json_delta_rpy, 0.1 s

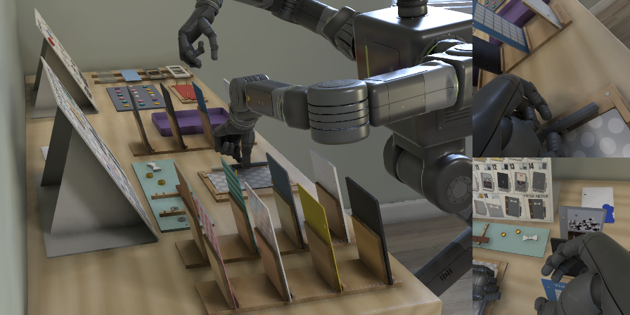R 434 -278 216, -21 65 -73, 95 -5 -32, 26, tips 15 26 124, 24 67 125, 6 67 125, -10 40 66, -21 39 60. L 408 -75 8, 0 0 -100, -5 100 0, 8, tips 17 -31 106, 18 -63 107, 7 -44 74, -10 -40 65, -21 -39 60. Base. Camera 825 1295 531, -27 -90 -33, -96 29 0

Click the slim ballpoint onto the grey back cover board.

{"left": {"position": {"x": 2.1, "y": 0.5, "z": 1.8}, "rotation": {"roll": 0.1, "pitch": 0.1, "yaw": -1.1}}}
